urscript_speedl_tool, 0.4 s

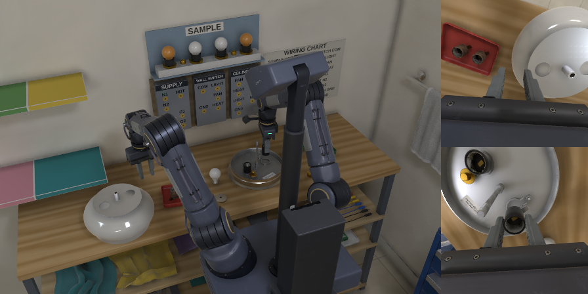R 163 1078 1494, 0 100 0, -13 0 99, 33. L -295 985 1218, 0 100 0, -87 0 -50, 30. Base. Camera 2042, -2 58 81, 100 3 0

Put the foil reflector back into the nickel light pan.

speedl(in_tool([0.001, 0.000, 0.000, 0.00, 0.00, 0.00]), a=5) # right
rq_move(192) # right
speedl(in_tool([-0.023, 0.220, -0.022, 0.00, -0.01, -0.17]), a=5) # left
rq_move(180) # left
set_base([0.000, 0.000, 0.000])
